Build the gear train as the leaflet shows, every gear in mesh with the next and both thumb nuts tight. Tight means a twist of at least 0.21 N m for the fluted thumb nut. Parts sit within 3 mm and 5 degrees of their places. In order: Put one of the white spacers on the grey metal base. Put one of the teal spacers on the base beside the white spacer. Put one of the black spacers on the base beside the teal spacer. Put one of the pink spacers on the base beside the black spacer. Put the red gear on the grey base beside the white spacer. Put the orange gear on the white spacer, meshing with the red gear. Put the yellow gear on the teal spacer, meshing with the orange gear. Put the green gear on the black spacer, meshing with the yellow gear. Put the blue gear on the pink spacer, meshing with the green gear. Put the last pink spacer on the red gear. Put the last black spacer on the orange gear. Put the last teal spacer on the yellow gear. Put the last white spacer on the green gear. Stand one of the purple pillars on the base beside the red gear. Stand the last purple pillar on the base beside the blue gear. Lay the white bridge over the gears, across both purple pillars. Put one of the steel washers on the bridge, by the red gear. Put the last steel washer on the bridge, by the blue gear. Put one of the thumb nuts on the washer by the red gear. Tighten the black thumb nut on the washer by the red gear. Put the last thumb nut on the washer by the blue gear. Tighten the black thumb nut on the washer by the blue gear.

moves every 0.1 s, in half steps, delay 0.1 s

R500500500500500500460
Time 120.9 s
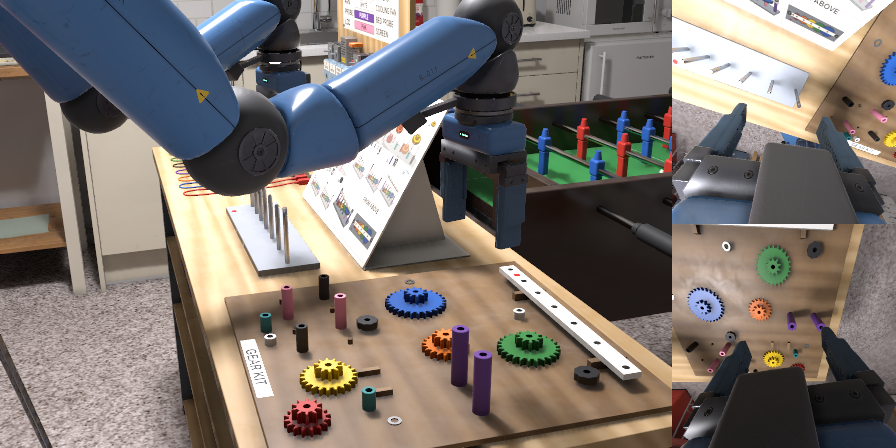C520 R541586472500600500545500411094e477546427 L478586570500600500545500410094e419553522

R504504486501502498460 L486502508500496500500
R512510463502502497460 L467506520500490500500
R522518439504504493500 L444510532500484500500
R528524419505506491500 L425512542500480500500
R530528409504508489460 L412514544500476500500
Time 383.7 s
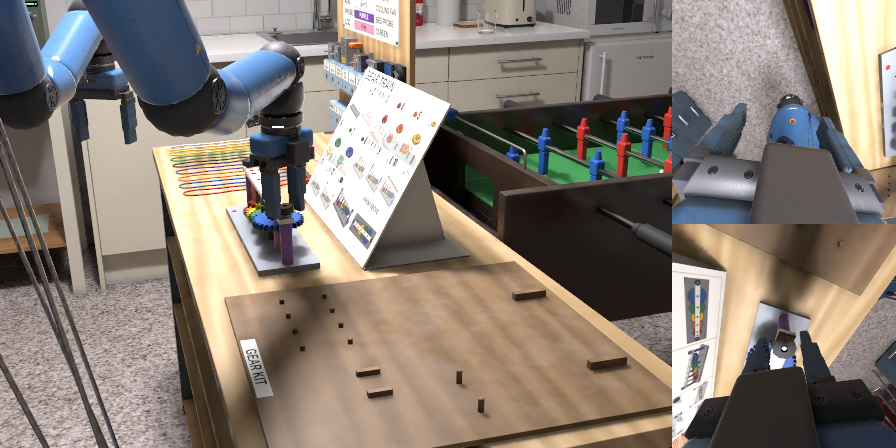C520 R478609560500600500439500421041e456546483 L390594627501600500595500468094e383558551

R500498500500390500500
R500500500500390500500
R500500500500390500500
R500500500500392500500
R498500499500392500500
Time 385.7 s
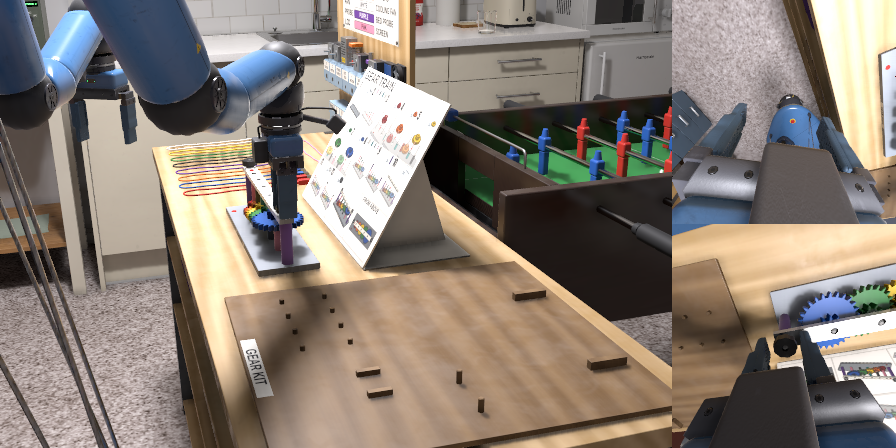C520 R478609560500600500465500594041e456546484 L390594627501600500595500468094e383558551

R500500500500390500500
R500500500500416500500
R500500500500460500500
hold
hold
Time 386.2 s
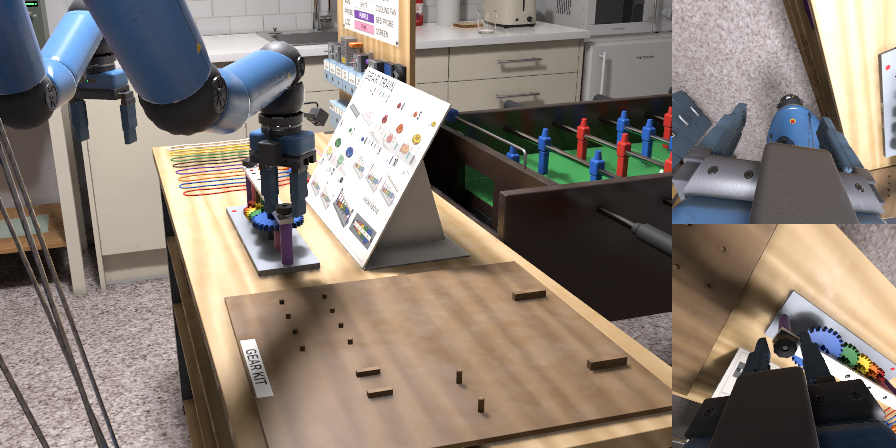C520 R478609560500600500413500549041e456546484 L390594627501600500595500468094e383558551

hold
R500498500500500500460
hold
hold
hold
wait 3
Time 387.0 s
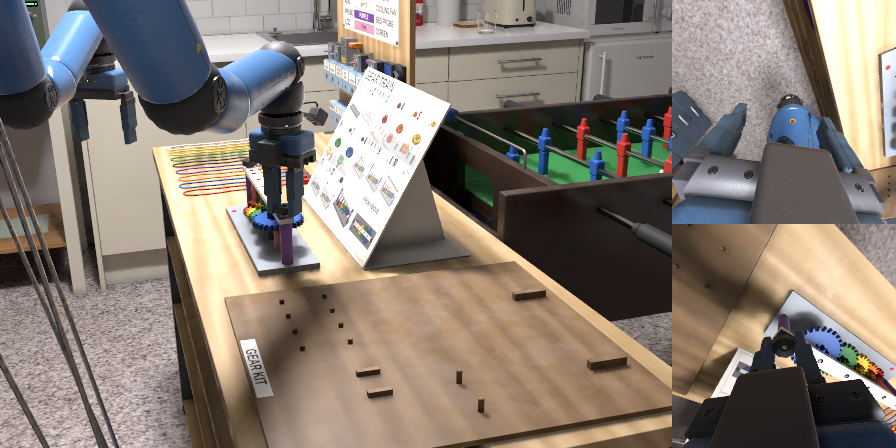C520 R478609561500600500413500549028e456546484 L390594627501600500595499468094e383558551

hold
R501500498500526500500
R501500498501570498500
R501500498501598498500
R501500498500608500500
R501500498500610500500
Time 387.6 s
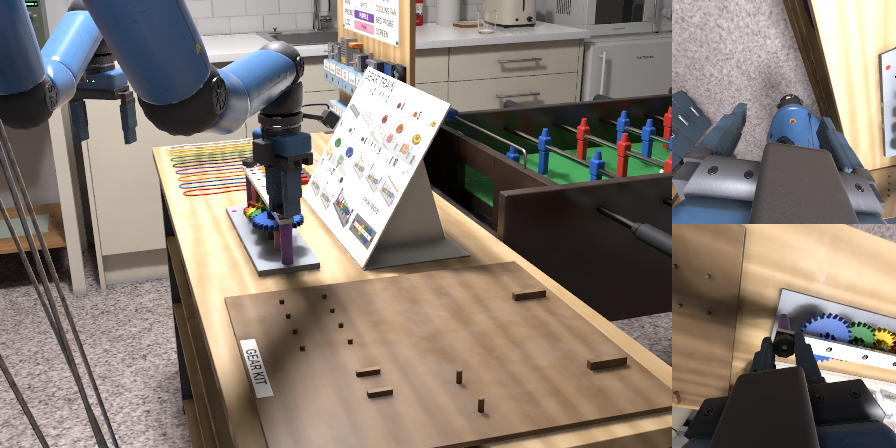C520 R478609561500600500443500582028e456546484 L390594627501600500595499468094e383558551

R501500498500610500500
R501500498500608500500
R501500498500610500500
R501500498500610500500
R501498498500608500500
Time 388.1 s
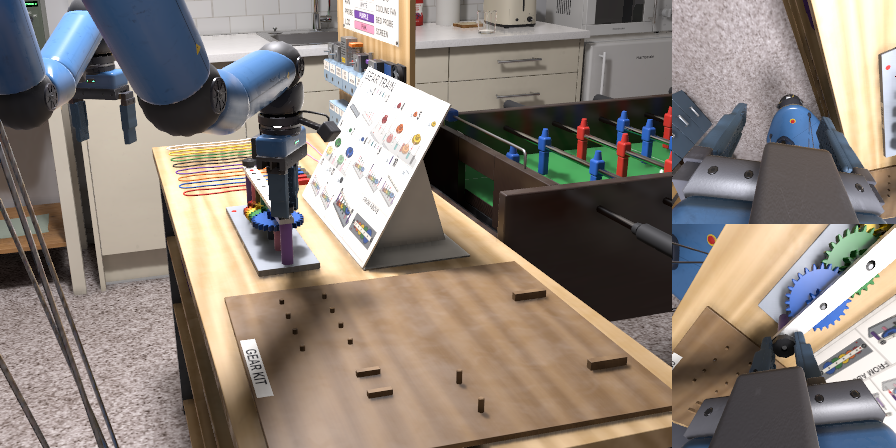C520 R478609561500600500551500586028e456546483 L390594627501600500595499468094e383558551

R501498498500608500500
R501498498500610500500
R501498498500610500500
R501498498500608500500
R501498498500608500500
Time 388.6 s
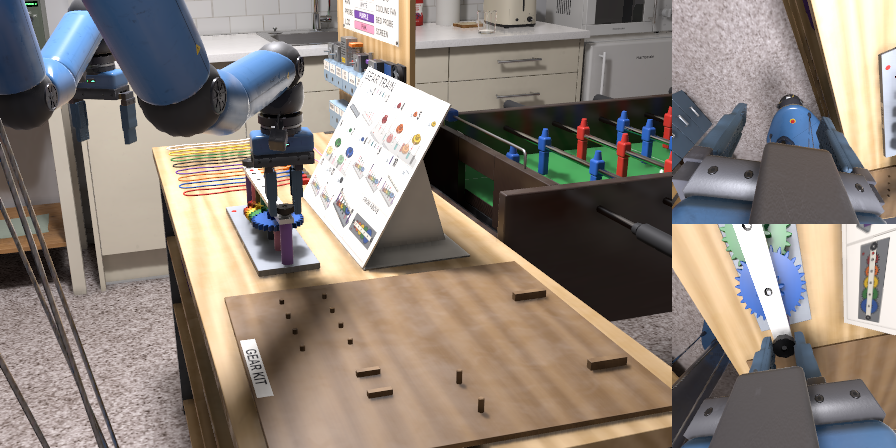C520 R478609561500600501600500500028e456546483 L390594627501600500595499468094e383558551

R501498498499610502500
R501498498499610502500
R501498498500610500500
R501498498500610500500
R501498498500610500500
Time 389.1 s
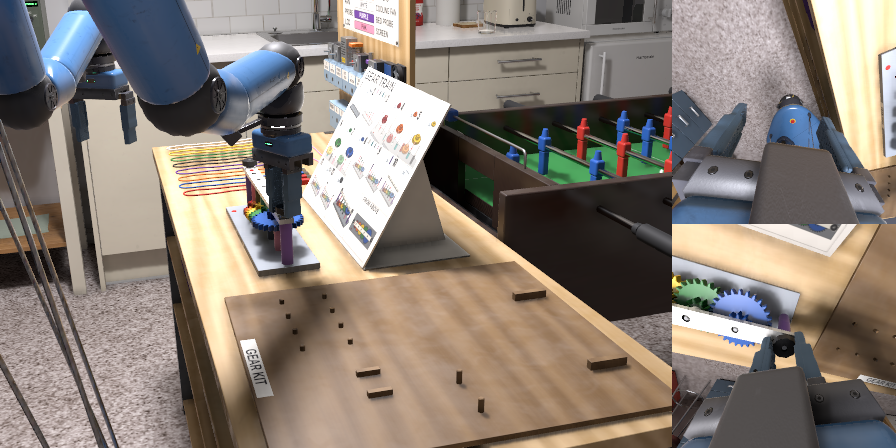C520 R478609561500600500559500419028e456546483 L390594627501600500595499468094e383558551

R501498498500608500500
R501498498500608500500
R501498498500610500500
R501498498500610500500
R501498498500610500500
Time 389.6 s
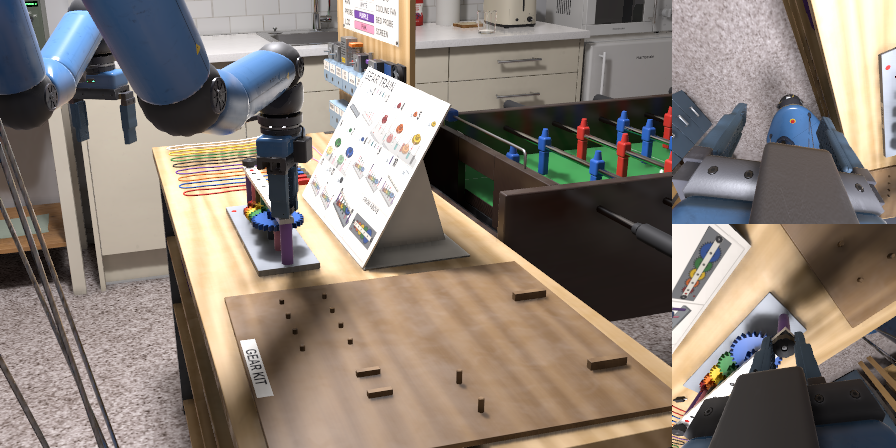C520 R478609561500600500460500408028e456546483 L390594627501600500595499468094e383558551

R501498498500610500500
R501498498500608500500
R501498498500608500500
R501498498500584500500
R501498498500542500500
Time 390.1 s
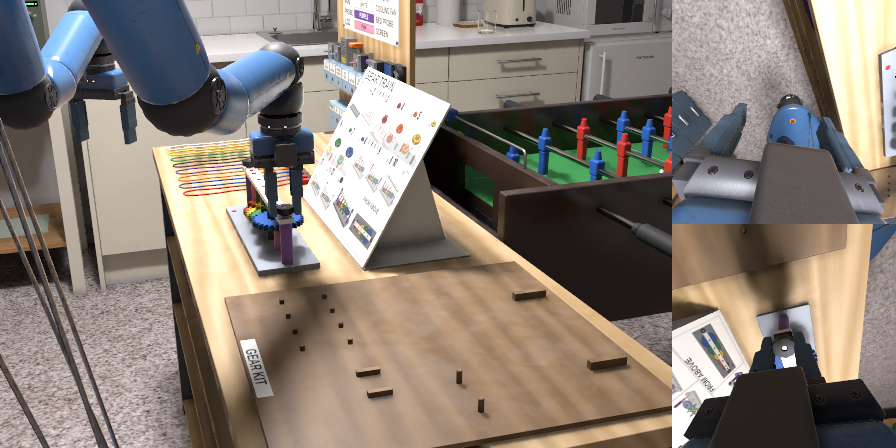C520 R478609561500600500401500487028e456546483 L390594627501600500595499468094e383558551

hold
hold
R501498498500498500515
R501498498500498500513
hold
hold
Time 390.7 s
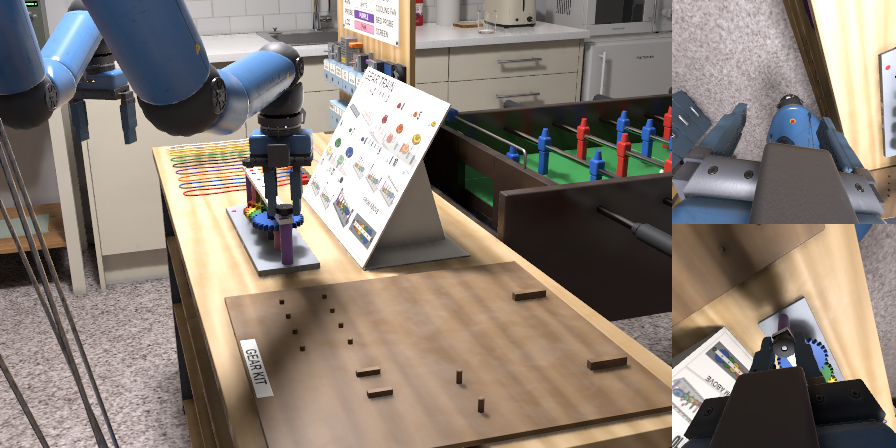C520 R478609561500600500400500506028e456546483 L390594627501600500595499468094e383558551

hold
hold
R498498499500492500500
R498498499500454500500
R500500500500414500500
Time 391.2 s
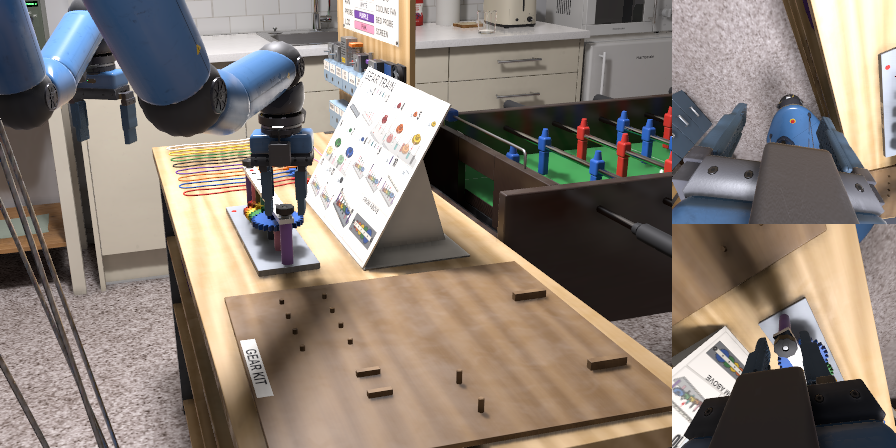C520 R478609560500600500400500499041e456546483 L391594627501600500595500468094e383558551

R500500500500394500500
R500500500500390500500
R500500500500390500500
R500498500500392500500
R500498500500392500500
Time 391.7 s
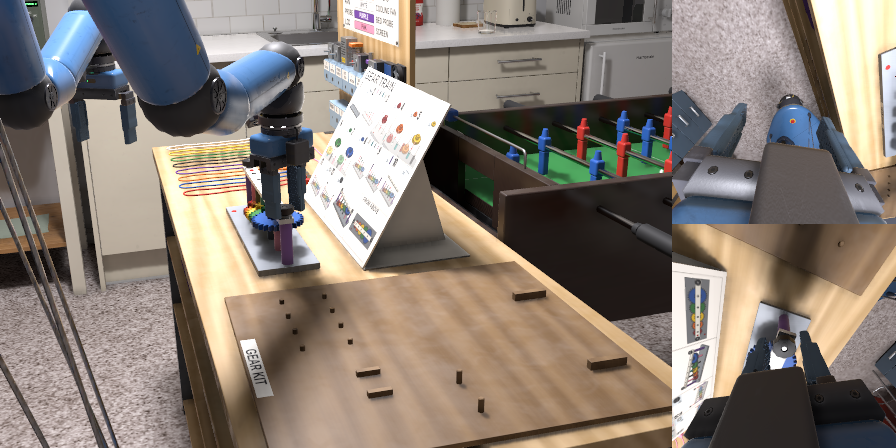C520 R478609560500600500439500421041e456546483 L391594627501600500595500468094e383558551

R498500499500390500500
R498500499500390500500
R500500500500392500500
R500500500500392500500
R500498500500392500500
